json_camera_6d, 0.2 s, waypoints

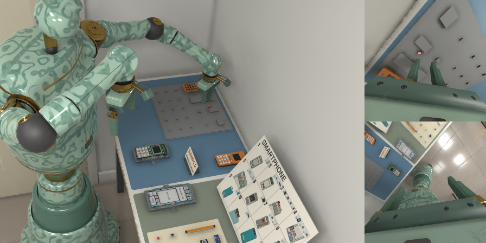R -173 -10 1374, -8 72 69, -31 64 -70, 110. L 109 -101 2152, -8 72 69, -64 49 -59, 27. Base. Camera 1465, 7 -72 -69
{"right": {"position": [-0.173, -0.010, 1.374], "rotation": [0.947, 0.269, -0.176, -0.312, 0.640, -0.702], "gripper": 0.110}, "left": {"position": [0.109, -0.101, 2.152], "rotation": [0.767, 0.487, -0.417, -0.636, 0.493, -0.594], "gripper": 0.027}, "base": [0.000, 0.000, 0.000]}

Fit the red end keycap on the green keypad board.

{"right": {"position": [-0.173, -0.010, 1.374], "rotation": [0.947, 0.267, -0.179, -0.314, 0.642, -0.700], "gripper": 0.110}, "left": {"position": [0.118, -0.101, 2.165], "rotation": [0.845, 0.412, -0.341, -0.530, 0.557, -0.640], "gripper": 0.027}, "base": [0.000, 0.000, 0.000]}
